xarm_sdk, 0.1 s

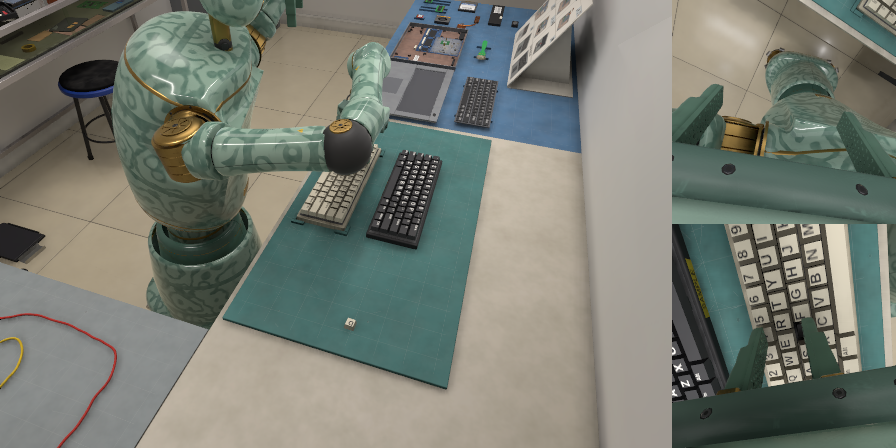R 467 -57 52, -7 -25 -97, -97 25 0, 34. L 301 176 292, 0 0 -100, 0 -100 0, 110. Base. Camera 479 -936 697, -5 71 -70, 100 7 0
right.set_servo_cartesian([467.2, -56.8, 51.7, 179.9, -15.0, -104.4])
right.set_gripper_position(266)
left.set_servo_cartesian([300.6, 176.2, 292.2, 179.9, 0.1, 0.1])
left.set_gripper_position(850)
base.move(0.0, 0.0, 0.0)

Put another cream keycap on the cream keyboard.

right.set_servo_cartesian([467.0, -56.9, 51.0, 179.8, -15.0, -104.3])
left.set_servo_cartesian([300.7, 176.1, 292.2, 179.9, 0.1, 0.1])
